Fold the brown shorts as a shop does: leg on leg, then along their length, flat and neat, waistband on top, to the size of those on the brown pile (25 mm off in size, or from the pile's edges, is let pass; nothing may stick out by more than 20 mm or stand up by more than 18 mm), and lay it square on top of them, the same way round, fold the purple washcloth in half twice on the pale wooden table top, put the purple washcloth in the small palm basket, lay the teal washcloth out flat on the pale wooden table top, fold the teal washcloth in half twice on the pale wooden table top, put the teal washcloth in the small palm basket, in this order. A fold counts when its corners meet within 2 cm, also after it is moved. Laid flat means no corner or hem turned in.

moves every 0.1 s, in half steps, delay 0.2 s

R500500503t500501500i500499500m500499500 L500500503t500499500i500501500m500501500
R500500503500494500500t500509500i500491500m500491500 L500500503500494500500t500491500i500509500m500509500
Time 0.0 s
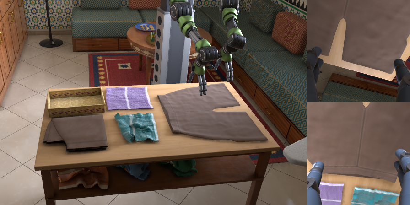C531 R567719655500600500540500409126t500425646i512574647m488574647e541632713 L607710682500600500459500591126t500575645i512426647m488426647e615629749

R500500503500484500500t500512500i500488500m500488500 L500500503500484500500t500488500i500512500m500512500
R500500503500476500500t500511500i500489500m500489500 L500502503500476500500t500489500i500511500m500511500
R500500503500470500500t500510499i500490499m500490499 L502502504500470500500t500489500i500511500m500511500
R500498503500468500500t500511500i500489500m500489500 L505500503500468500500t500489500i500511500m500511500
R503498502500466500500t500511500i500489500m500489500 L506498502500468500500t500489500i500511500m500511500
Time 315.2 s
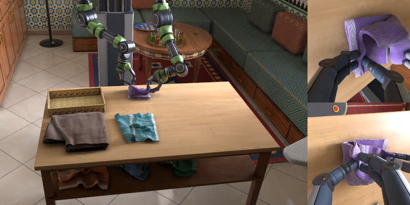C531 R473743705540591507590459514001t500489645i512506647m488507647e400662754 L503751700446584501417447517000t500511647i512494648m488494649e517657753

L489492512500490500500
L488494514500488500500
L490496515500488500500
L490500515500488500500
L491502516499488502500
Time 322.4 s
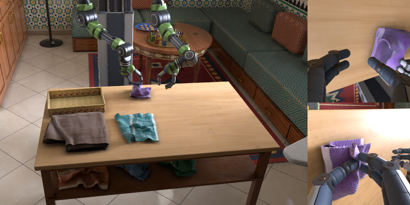C531 R486743705563577508576436509000t500489645i512507647m488507647e401662754 L524741699462593497408462493032t500525645i512476647m488476646e514660764

hold
L499502502
L498502503
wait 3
R499504502
R502508501500500497500
R503510502
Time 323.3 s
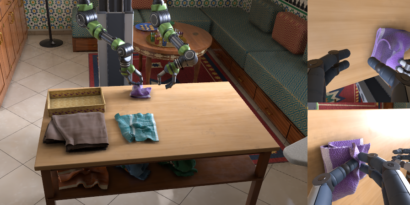C531 R486743705564577508576436509000t500489645i512507647m488507647e401662754 L524741699462593497408462492032t500525645i512476647m488476646e514660764

R503512502500502497500
R502512501501502496500
R499514502
R494514501501500496500
R494512501501500496500
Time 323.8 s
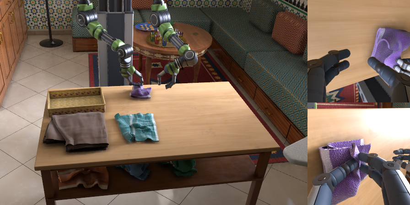C531 R487745705565575507575434509000t500489645i512507647m488507647e401662753 L524741699462593497408462492032t500525645i512476647m488476646e514660764

R492512501501500496500
R490510500501502496500
R486510500501502496500
R484508499501502496500
R483508500
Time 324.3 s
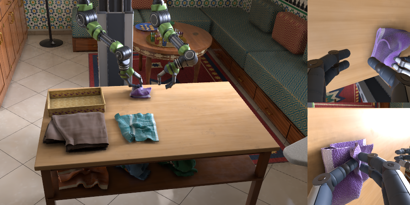C531 R486747705568573508573432508000t500489645i512507647m488507647e400662754 L524741699462593497408462492032t500525645i512476647m488476646e514660764

R484506499500500497500
R486504500500500497500
R487502498500500497500
R490502500500500497500
hold
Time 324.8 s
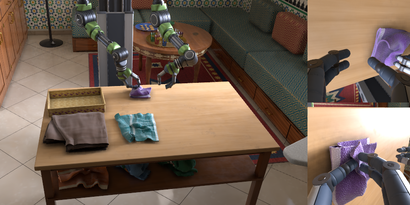C531 R483749705569572508571430507000t500489645i512507647m488507647e398663755 L524741699462593497408462492032t500525645i512476647m488476646e514660764

R499502502
hold
hold
R500500503t500505498i500496498m500496498
R502498501t500496500i500506499m500506499
R503496502t500485500i500517499m500517499
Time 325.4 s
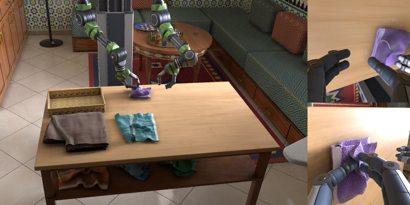C531 R482748704570571507570429507000t500489645i512507647m488507647e398663756 L524741699462593497408462492032t500525645i512476647m488476646e514660764

R503496502t500482501i500520500m500520500
R503496502t500485500i500517500
R503496502t500491500i500509500m500509500
R503496502t500495500
R504496501t500496500
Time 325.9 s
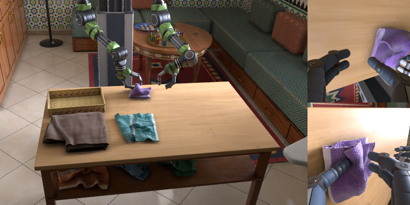C531 R483747705570571507570429507036t500473645i512526647m488526647e398663756 L524741699462593497408462492032t500525645i512476647m488476646e514660764

R504496501
R504496501
R503496502
R503496502
R503496502t500501500
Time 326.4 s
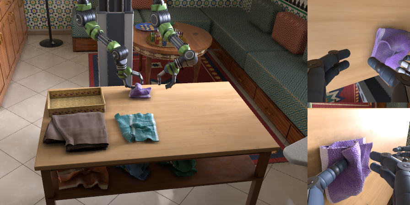C531 R484746705570571507570429507042t500469645i512528647m488528646e398663756 L524741699462593497408462492032t500525645i512476647m488476646e514660764

R504496501t500502500
hold
hold
hold
hold
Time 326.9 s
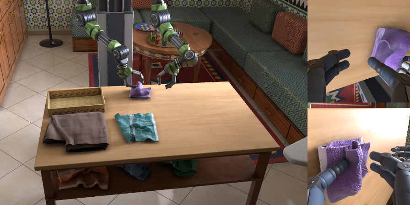C531 R485745705570571507570429507041t500470645i512528647m488528646e398663755 L524741699462593497408462492032t500525645i512476647m488476646e514660764

R503504502498500506500t500497500i500503500m500503500
R505504503498500510500t500493500i500508500m500508500
R508506503499500509500
R505506503
R502506504
Rt500498500
